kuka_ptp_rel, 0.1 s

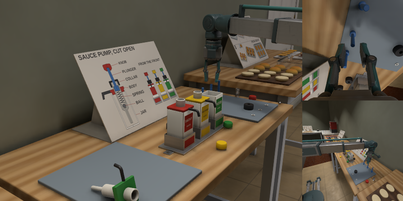R joints 17 92 172 171 0 -92 -126, 818 -233 110, 0 0 -100, -95 -33 0, 30. Torso joints 639. Base. Camera 225 993 425, 57 -77 -29, -80 -59 -1

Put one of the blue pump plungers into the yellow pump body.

PTP_REL {A1 -0.01, A2 -0.66, A3 -0.2, A4 -0.2, A5 0.00, A6 0.65, A7 0.01}
